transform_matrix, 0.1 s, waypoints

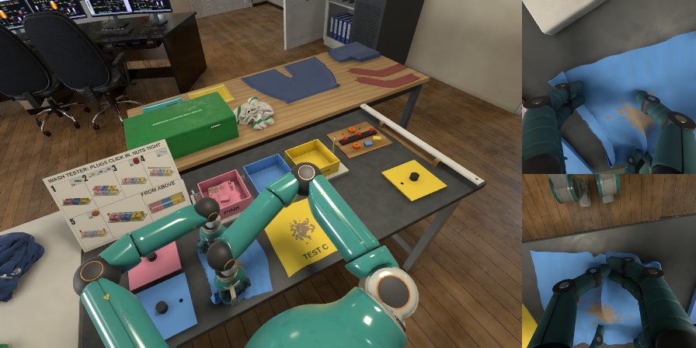R 333 73 16, -1 0 -100, 10 100 0, 0, tips 0 -6 143, 12 6 145, -12 6 145. L 497 75 19, 3 5 -100, -47 -88 -6, 72, tips 0 47 145, 12 -42 146, -12 -43 147. Base. Camera -13 68 850, 66 -24 -71, -42 -90 -9
right matrix: -0.995 0.097 -0.010 0.333 0.097 0.995 0.000 0.073 0.010 -0.001 -1.000 0.016; gripper: 0.000; thumb: 0.000 -0.006 0.143; index: 0.012 0.006 0.145; middle: -0.012 0.006 0.145
left matrix: 0.881 -0.472 0.031 0.497 -0.473 -0.880 0.052 0.075 0.002 -0.060 -0.998 0.019; gripper: 0.072; thumb: 0.000 0.047 0.145; index: 0.012 -0.042 0.146; middle: -0.012 -0.043 0.147
base: 0.000 0.000 0.000

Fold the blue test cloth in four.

right matrix: -0.995 0.097 -0.011 0.333 0.097 0.995 -0.001 0.073 0.010 -0.002 -1.000 0.015; thumb: 0.000 -0.002 0.141; index: 0.012 0.001 0.143; middle: -0.012 0.001 0.143
left matrix: 0.885 -0.464 0.030 0.497 -0.465 -0.884 0.056 0.077 0.001 -0.063 -0.998 0.017; gripper: 0.081; thumb: 0.000 0.054 0.145; index: 0.012 -0.046 0.147; middle: -0.012 -0.046 0.147
